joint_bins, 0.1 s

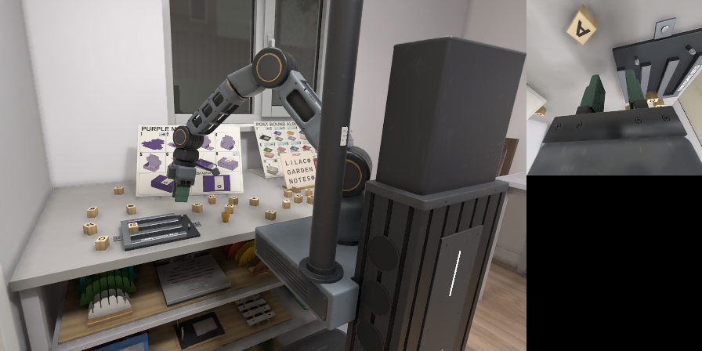R joints -39 34 98 12 43 122, 435 334 811, 0 18 -98, -100 3 1, 35. Torso joints 388. Base. Camera -454 525 1119, 85 -47 -26, -48 -88 3

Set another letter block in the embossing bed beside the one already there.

138 129 127 121 133 124 95 128 128 128 128
